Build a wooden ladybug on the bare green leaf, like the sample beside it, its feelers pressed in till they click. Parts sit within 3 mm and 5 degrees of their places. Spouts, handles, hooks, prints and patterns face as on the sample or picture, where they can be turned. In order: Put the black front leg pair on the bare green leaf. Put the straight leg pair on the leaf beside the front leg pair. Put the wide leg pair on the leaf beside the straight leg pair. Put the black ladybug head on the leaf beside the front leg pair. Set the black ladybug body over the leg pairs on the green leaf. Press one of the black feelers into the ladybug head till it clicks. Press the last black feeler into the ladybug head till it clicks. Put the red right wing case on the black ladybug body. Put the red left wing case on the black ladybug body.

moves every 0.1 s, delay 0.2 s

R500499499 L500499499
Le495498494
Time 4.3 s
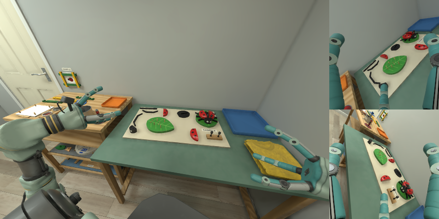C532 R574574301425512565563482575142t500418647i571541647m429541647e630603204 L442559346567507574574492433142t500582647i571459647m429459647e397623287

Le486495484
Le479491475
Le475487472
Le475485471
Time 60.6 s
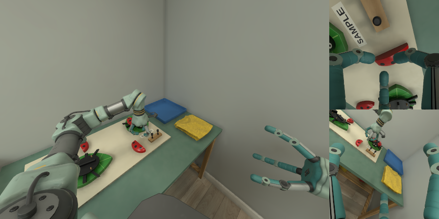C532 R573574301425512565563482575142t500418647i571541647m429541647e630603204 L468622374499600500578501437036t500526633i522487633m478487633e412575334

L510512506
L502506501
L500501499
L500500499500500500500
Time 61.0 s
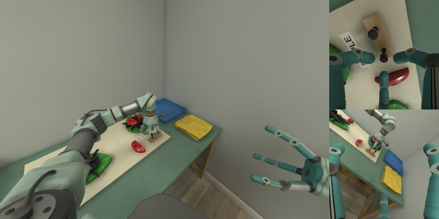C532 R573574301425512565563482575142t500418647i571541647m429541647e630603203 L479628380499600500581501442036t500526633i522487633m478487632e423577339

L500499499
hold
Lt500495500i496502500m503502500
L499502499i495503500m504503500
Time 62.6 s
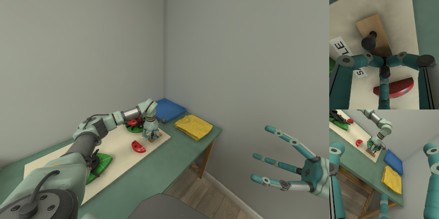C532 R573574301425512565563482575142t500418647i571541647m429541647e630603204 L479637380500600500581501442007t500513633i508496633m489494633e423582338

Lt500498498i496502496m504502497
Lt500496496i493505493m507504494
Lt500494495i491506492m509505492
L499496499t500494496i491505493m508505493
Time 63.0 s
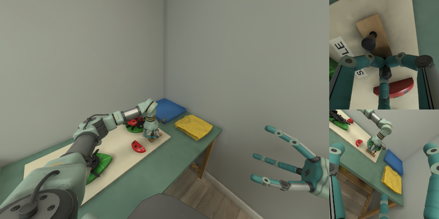C532 R573574301425512565563482575142t500418647i571541647m429541647e630603204 L479637380500600500581501442003t500511632i506496633m491495633e423582338

L499492499m507505494
L499483498
L498474497
L490465492500498500500
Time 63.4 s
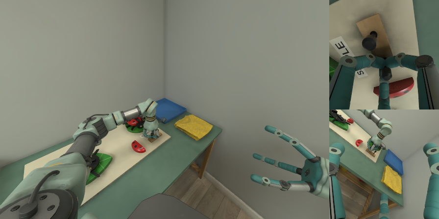C532 R573574301425512565563482576142t500418647i571541647m429541647e630603203 L479637380500600500581501442001t500510631i506497632m492495632e423582338

L479462486500496500500
L463467476500493500500
L450475467500491500500t500497498i495503496m505503496
L440486460499489500500
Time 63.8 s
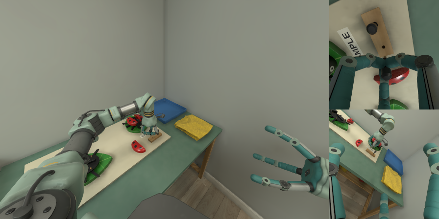C532 R573574301425512565563482575142t500418647i571541647m429541647e630603203 L476627378500600501583501443001t500510631i505497632m492496632e419576338

L436493457499489500500t500496498i494503496m506504496
L435497456499488500500t500495497i493504495m507504495
L435498456500488500500t500494497i492504494m507505494
L435498457500488500500
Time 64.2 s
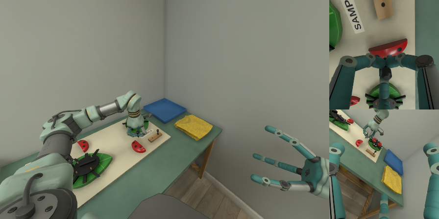C532 R573574301425512565563482576142t500418647i571541647m429541647e630603204 L458621366500600500589500454001t500510632i505497632m492496632e399571327

L435498456500489500500
L435498456500489500500
L435498456500489500500t500497498i495503496m505504496
L435498456499488500500
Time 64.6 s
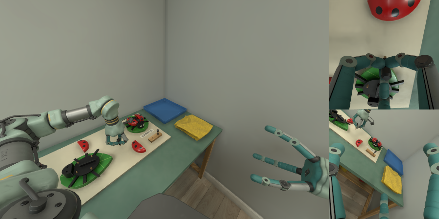C532 R574574301425512565563482576142t500418647i571541647m429541647e630603204 L435621351500600501594500467001t500510632i505497632m492495632e379561308

L436498456499488500500
L436499456500488500500
L436500457500488500500
L441502460500489500500e495478443
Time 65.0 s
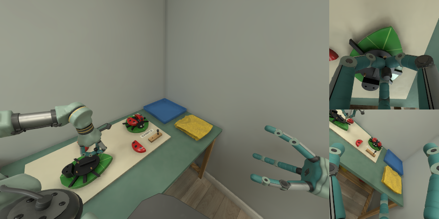C532 R574574301425512565563482576142t500418647i571541647m429541647e630603204 L412621337500600500598500480001t500510632i505497632m492496632e369543284

L449503465500491500500
L464503475500494500500
L478502485
L490500493500498501500
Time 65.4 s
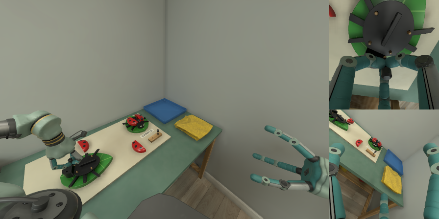C532 R574574301425512565563482575142t500418647i571541647m429541647e630603204 L391622323500600501600500493001t500510632i505497632m492496632e367534263

hold
hold
L500499499500500500500
hold
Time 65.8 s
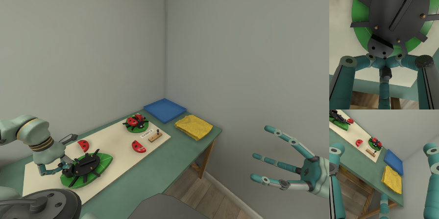C532 R574574302425512565563482576142t500418647i571541647m429541647e630603204 L386622319500600501600500497001t500510632i505497632m492496632e367533259

hold
L500499500499502500500
L500499501497503499500
L500501501496504499500
L500505501496504499500
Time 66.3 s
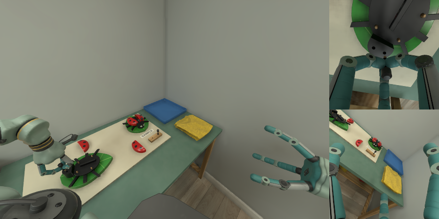C532 R574574301425512565563482575142t500418647i571541647m429541647e630603204 L386623319500600500600500496001t500510632i505497632m492496632e367533259

L499508500
L499509499499502500500
L500507499
L500505499
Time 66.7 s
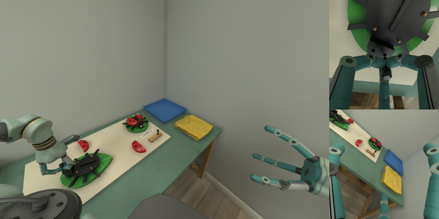C532 R574574301425512565563482575142t500418647i571541647m429541647e630603204 L385625320501600495600499492001t500510632i505497632m492496632e367533262

hold
hold
hold
L501503499
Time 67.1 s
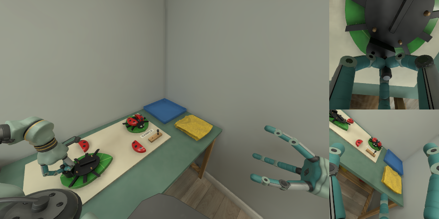C532 R574574301425512565563482575142t500418647i571541647m429541647e630603204 L385627320501600495600499491001t500510632i505497632m492496632e367534264

L501508499
L500514499
L500517499
L500518499
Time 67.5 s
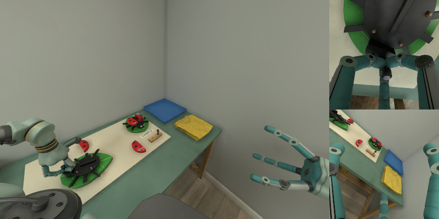C532 R574574301425512565563482575142t500418647i571541647m429541647e630603204 L386629320501600495600499491001t500510632i505497632m492496632e367535264

L500519498t500495497i495503498m506505496e498511506
L500520498i493504496m508504496
L499521498t500495499
L499521499i492505497
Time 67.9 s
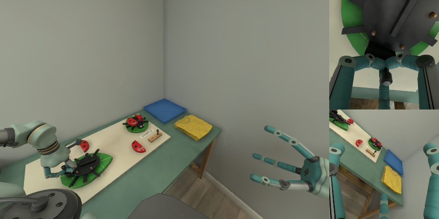C532 R574574302425511565563482575142t500418647i571541647m429541647e629603205 L385631321500600497600500491002t500510629i505497629m491495629e365536266

L499520499
L499514499
L499508498
L499502498
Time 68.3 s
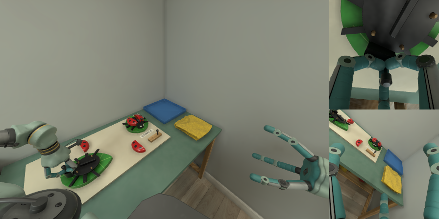C532 R573574302425511565563482575142t500418647i571541647m429541647e629603206 L384631321500600497600500491002t500510628i505496628m491494628e365537267

L499497498
L499495498
L500494498t500494498m509505495
Lt500494497i492504494
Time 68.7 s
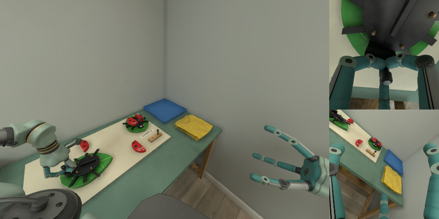C532 R574574302425512565563482576142t500418647i571541647m429541647e630603205 L385630320501600496600499491001t500510631i505497631m491495631e366536265

Lt500495497i493504495m507504495
L500497499
hold
hold
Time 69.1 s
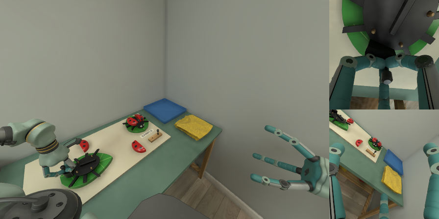C532 R574574301425512565563482575142t500418647i571541647m429541647e630603204 L386629320501600495600499491001t500510632i505497632m492495632e366535264

hold
L500501499t500497498i495503496m505503496
L500502499t500499499i499501499m502501499
Lt500501500i501500500m499500500
Lt500502500i502499500m498499500
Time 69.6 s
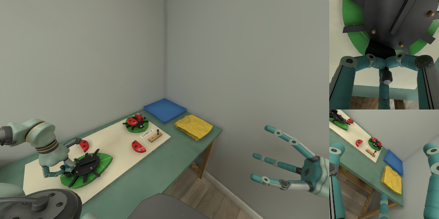C532 R574574301425512565563482575142t500418647i571541647m429541647e630603204 L385629320501600495600499491001t500510632i505497632m492495632e367535264

L500497499t500503500i503498500m497498500
L500493499t500504500i505497500m496498500
L500484499t500513500i514492500m489494500
L501475499i515491501m489494501
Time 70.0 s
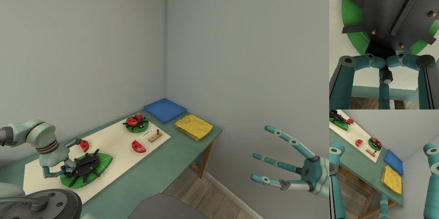C532 R574574301425512565563482575142t500418647i571541647m429541647e630603204 L385630320501600496600499491005t500513632i506497632m490494632e366535265

L501468499t500509501e502490490
L503467500
L511473505500501499500t500501500m498499500
L521482513500503499500
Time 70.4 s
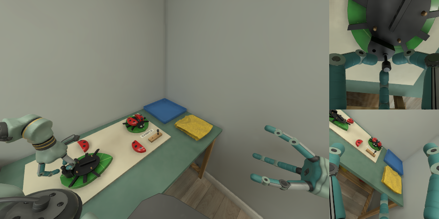C532 R574574301425512565563482575142t500418647i571541647m429541647e630603204 L385623320500600496600499491032t500525632i520488632m479488633e367532262

L538491525500506500500
L551496535501508500500
L562499541501509500500e505527561
L566499543501509500500e508538566
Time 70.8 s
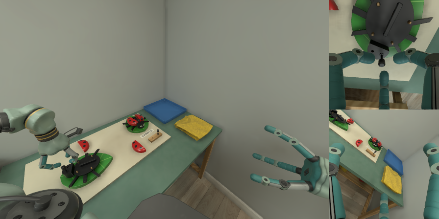C532 R574574302425512565563482575142t500418647i571541647m429541647e630603205 L392616324501600496599499488036t500526632i523487633m478487633e368531266

L568499543501510500500e513548569
L568498544501510499500
L567499544502510499500
L567499544502510499500e542573571
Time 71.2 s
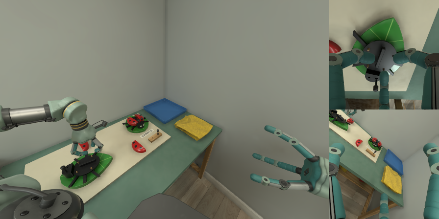C532 R574574301425512565563482575142t500418647i571541647m429541647e630603204 L414616339500600496597499477036t500526632i523487633m478487633e370543288

L568499544501509500500e554565570
L569499544501509500500
L570498544501510500500
L569499543502510500500e565508553
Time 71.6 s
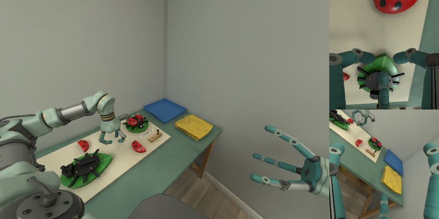C532 R574574301425512565563482575142t500418647i571541647m429541647e630603204 L437616355501600498594499465036t500526632i523487633m478487633e383566312

L568501543502510500500e566499547
L567506544502510500500e567495541
L566515544502510500500e569498535
L562523542502510500500e569504528
